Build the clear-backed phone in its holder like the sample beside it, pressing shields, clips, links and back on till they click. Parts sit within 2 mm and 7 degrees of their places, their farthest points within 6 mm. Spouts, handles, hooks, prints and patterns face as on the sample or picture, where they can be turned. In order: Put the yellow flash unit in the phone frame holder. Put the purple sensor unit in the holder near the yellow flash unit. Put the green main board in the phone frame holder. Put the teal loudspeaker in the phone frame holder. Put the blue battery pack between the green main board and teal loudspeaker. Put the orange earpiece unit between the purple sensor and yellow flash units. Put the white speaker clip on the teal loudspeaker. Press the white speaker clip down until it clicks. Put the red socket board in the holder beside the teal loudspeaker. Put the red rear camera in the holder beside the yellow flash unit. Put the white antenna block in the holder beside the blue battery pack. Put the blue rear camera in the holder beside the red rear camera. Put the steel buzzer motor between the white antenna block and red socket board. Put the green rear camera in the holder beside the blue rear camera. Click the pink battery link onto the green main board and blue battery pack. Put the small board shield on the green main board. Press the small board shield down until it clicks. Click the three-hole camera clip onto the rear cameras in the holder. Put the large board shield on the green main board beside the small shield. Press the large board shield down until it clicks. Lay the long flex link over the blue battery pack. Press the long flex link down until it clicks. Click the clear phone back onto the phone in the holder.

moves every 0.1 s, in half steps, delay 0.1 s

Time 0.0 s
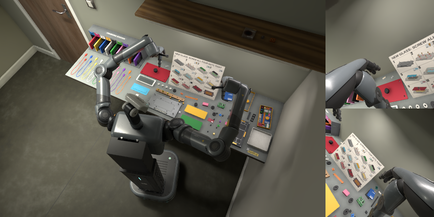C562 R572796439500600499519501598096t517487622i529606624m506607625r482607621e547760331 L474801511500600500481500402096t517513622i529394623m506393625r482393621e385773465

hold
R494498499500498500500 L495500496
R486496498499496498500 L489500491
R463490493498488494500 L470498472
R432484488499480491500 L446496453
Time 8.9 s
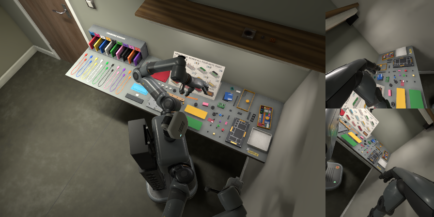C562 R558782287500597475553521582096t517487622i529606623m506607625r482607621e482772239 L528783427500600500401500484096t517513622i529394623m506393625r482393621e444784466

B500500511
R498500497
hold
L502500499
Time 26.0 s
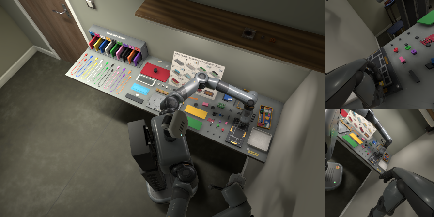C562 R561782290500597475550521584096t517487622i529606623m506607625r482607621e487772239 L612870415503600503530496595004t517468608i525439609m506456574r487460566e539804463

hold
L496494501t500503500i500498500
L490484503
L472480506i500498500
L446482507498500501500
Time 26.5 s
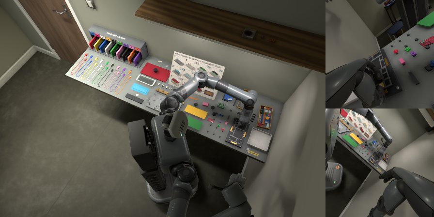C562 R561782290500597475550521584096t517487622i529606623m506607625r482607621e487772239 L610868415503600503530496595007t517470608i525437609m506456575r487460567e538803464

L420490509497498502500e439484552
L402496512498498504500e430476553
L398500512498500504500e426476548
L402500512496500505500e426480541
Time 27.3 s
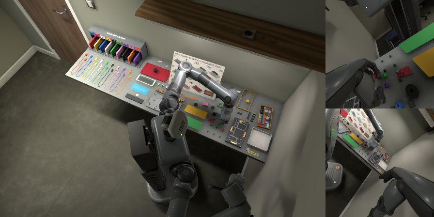C562 R560782290500597475550521584096t517487622i529606623m506607625r482607621e487773239 L578869419501600500529500596008t517471608i525437609m506456575r487460567e514796480

L498514501498500501500
L500506500
hold
hold
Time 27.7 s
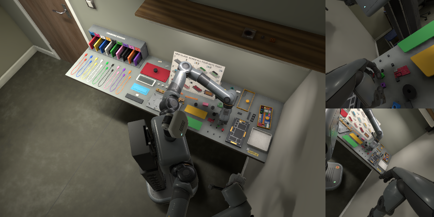C562 R561782290500597475550521584096t517487622i529606623m506607625r482607621e487773239 L577871419500600500529500596008t517471608i525437609m506456575r487460567e513797481

L500504500500502500500
L500508500500504500500
L500510500
L500508500
L500506500
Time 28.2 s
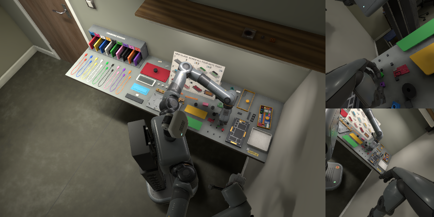C562 R561782290500597475550521584096t517487622i529606623m506607625r482607621e487773239 L577872419500600499531500595008t517471608i525437609m506456575r487460567e514798480

L500504500
hold
hold
hold
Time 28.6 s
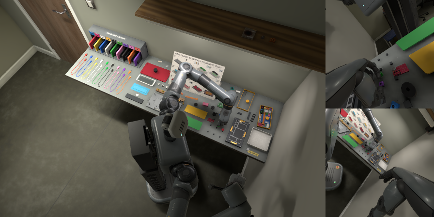C562 R561782290500597475550521584096t517487622i529606623m506607625r482607621e487773239 L577873419500600499531500595008t517471608i525437609m506456575r487460567e514798480

Lt500494500i500505500
hold
Li500505500
Lt500497500i499505500
Li500505500
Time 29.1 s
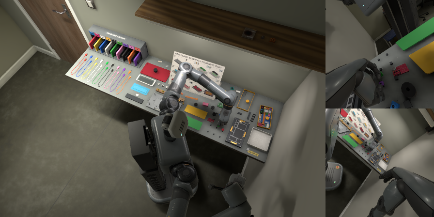C562 R561782290500597475550521584096t517487622i529606623m506607625r482607621e487773239 L577873419500600500531500595000t517465608i525442609m506456575r487460567e514798480

Lt500502499i500501499
Lt501499498i500502498m500500499r500500499
Lt501497497i500503497m500500497r500500497
hold
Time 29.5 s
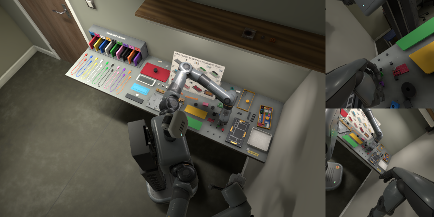C562 R561782290500597475550521584096t517487622i529606623m506607625r482607621e487773239 L577873419500600500531500595000t517466608i525444609m506456574r487460566e514798480

Lt501496498i500504498m500500497r500500497
Li500504499m500500497r500500497
Lm500500497r500500497
Lm500500497r500500497
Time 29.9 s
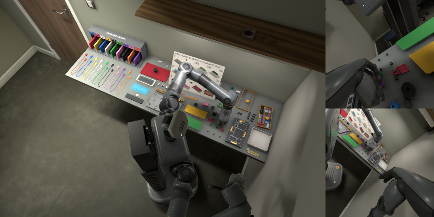C562 R561782290500597475550521584096t517487622i529606623m506607625r482607621e487773239 L577873419500600500531500595000t517466607i525444609m506456570r487460562e514798480

L502492499500498500500
L506478498500494500500m500500497r500499498
L516460498500484500500
L531446495500468500500
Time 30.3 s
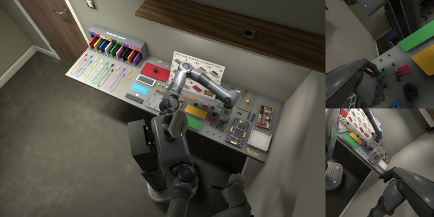C562 R561782290500597475550521584096t517487622i529606623m506607625r482607621e487773239 L578870419500600500527500596000t517466607i525444609m506456567r487459559e514797480

L544452493500454500500
L554474493500444500500
L560492491500440500500e506492498
L562500490499438498500e508488497
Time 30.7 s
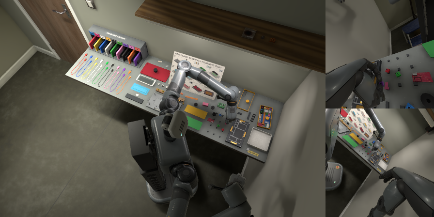C562 R560782290500597475550521584096t517487622i529606623m506607625r482607621e487773239 L588862417500600500492500600000t517466607i525444609m506456566r487459559e513794481

L561500488499438498500
L559500489499438498500
L559500489499438498500
L559500489500438500500
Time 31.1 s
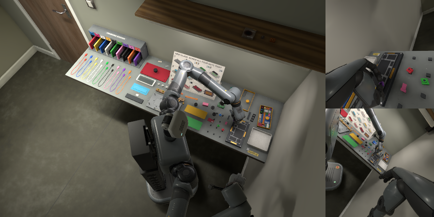C562 R560782290500597475550521584096t517487622i529606623m506607625r482607621e487772239 L601862415499600500448500586000t517466607i525444609m506456566r487459559e515792480

L559502489502438499500
L559502489500438497500
L556510489500440497500
L550526491502446499500
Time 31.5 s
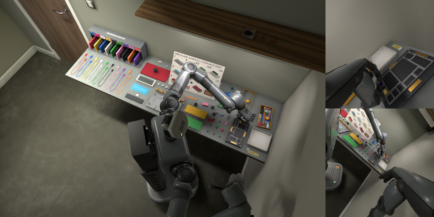C562 R561782290500597475550521584096t517487622i529606623m506607625r482607621e487772239 L614862413499600499416500554000t517466607i525444609m506456566r487459559e520794477

L537532493502460499500
L522526496500476497500
L510516500500490497500
hold
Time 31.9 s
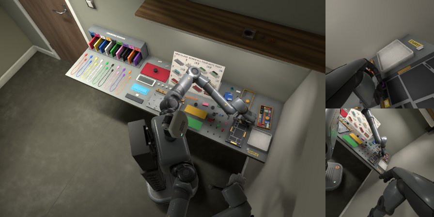C562 R561782290500597475550521584096t517487622i529606623m506607625r482607621e487772239 L621868412500600500405500531000t517466607i525444609m506456566r487459559e526802474

hold
hold
hold
L499504498498500494500t501496499i500504497m500499499r500499499
L499506498496500491500
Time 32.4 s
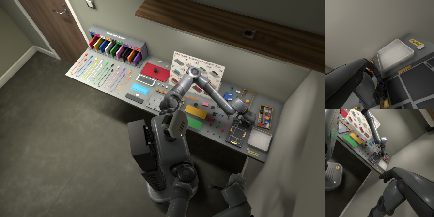C562 R561782290500597475550521584096t517487622i529606623m506607625r482607621e487772239 L621868412500600500405500530000t517466607i525444609m506456566r487459559e526803473

L497508500497500492500
L500508500
L500506500
L500504500
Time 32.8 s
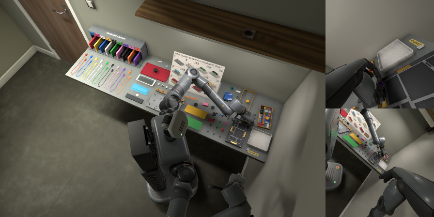C562 R560782290500597475550521584096t517487622i529606623m506607625r482607621e487772239 L621870412505600498405506530000t517467608i525444609m506455565r487458558e524805474

hold
hold
hold
L499498498500502500500
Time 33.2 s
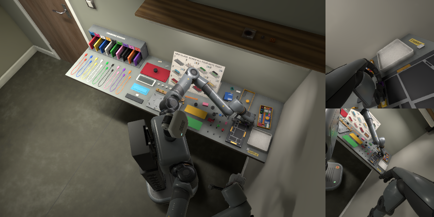C562 R561782290500597475550521584096t517487622i529606623m506607625r482607621e487772239 L621870412505600498405506530000t517467608i525444608m506455565r487458558e524805474

L499496498
L499498498500502500500
hold
L498500501
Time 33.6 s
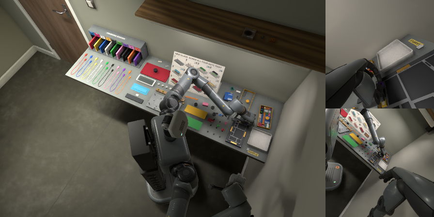C562 R561782290500597475550521584096t517487622i529606623m506607625r482607621e487772239 L621870412505600498405506531000t517467608i525444608m506455565r487458558e524805474

L498502501
hold
hold
hold
